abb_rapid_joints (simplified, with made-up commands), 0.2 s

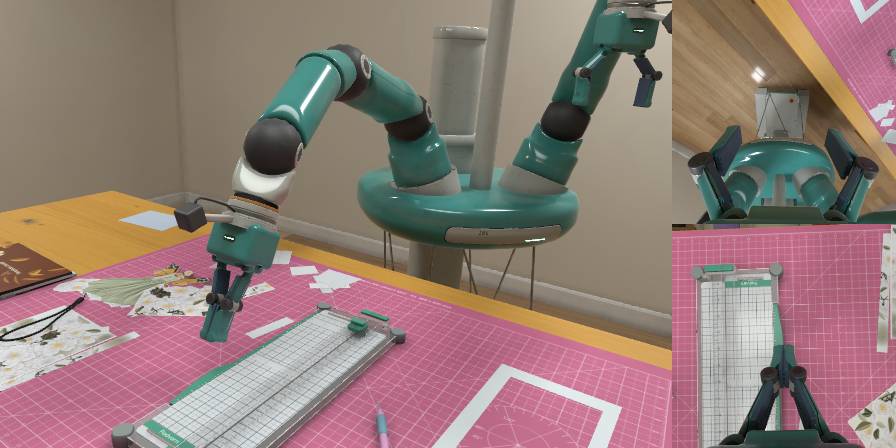R joints 32 55 49 -31 41 26, 628 -605 68, 33 -32 -89, -70 -72 0, 0. L joints -36 33 73 -16 86 39, 465 -3 329, 0 0 -100, 0 -100 0, 96. Torso joints 484. Camera 1196 -574 385, -93 18 -31, 18 98 4
T_ROB_R: MoveAbsJ [32.2,55.3,48.7,-31.0,40.9,25.8], v10, fine, tool0;
T_ROB_R: g_MoveTo 0.0;
T_ROB_L: MoveAbsJ [-35.7,33.4,73.2,-16.1,85.5,38.6], v10, fine, tool0;
T_ROB_L: g_MoveTo 96.0;
Set_torso [484.2];

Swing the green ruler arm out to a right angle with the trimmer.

T_ROB_R: MoveAbsJ [32.9,60.4,42.0,-29.9,42.1,24.3], v150, fine, tool0;
T_ROB_R: g_MoveTo 0.2;
